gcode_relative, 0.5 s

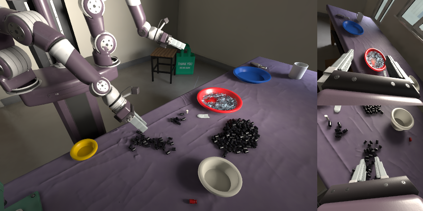R 467 125 843, 50 42 -76, 84 -45 30, 28. L 240 557 1019, 67 63 -38, 74 -60 31, 94. Camera 884 -120 1313, -62 49 -61, 63 78 -2

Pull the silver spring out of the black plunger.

T1 G91 G1 X11.6 Y31.0 Z-3.8 A8.7 B-0.3 C-13.4 S28.1
T2 G91 G1 X-0.3 Y-0.3 Z0.2
